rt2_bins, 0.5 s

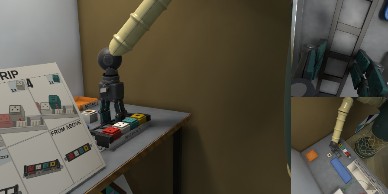R 792 46 797, 0 0 -100, 95 30 0, 57. Camera 5 579 1114, 73 -65 -24, -67 -74 -2

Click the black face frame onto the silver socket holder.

0 111 132 180 128 128 128 147
